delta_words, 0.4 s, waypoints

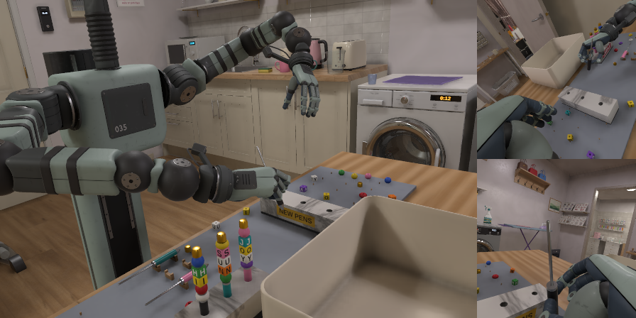R 51 292 650, 48 65 59, 88 -36 -31, 2, tips 15 28 90, 15 48 91, 5 38 53, -8 37 46. L 130 192 933, -32 94 -12, -38 -1 92, 81, tips 13 10 103, 18 -89 104, 3 -89 105, -11 -90 102. Base. Camera 410, -3 32 95, 100 8 0

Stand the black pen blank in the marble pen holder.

R right 75 down 12 away 32 tipaway 13 cw 20 tipleft 14 close 2t500505498i501495497m500500500r500500500 L right 1 B500500500
